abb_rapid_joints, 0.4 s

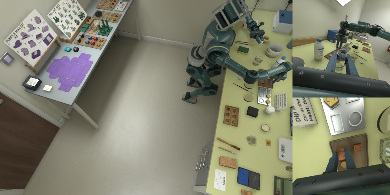R joints 97 37 -99 78 -84 87 -50, 552 -226 848, 1 -1 -100, -100 0 -1, 21. L joints 87 75 -99 135 -137 -6 -142, 401 85 975, 43 -90 -6, -90 -43 0, 24. Torso joints 265. Base. Camera -112 -1313 2184, -22 42 -88, 94 32 -8
T_ROB_R: MoveAbsJ [97.4,37.3,-99.0,77.7,-83.9,86.7,-50.1], vmax, fine, tool0;
T_ROB_R: g_MoveTo 20.9;
T_ROB_L: MoveAbsJ [87.2,74.7,-99.3,135.0,-137.2,-5.8,-142.2], vmax, fine, tool0;
T_ROB_L: g_MoveTo 24.4;
Set_torso [264.7];
Set_base [0.0,0.0,0.0];

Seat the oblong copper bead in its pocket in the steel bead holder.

T_ROB_R: MoveAbsJ [99.8,44.5,-98.5,77.6,-83.1,89.9,-56.8], vmax, fine, tool0;
T_ROB_R: g_MoveTo 17.0;
T_ROB_L: MoveAbsJ [87.2,74.7,-99.3,135.0,-137.2,-5.9,-142.2], vmax, fine, tool0;
T_ROB_L: g_MoveTo 0.1;
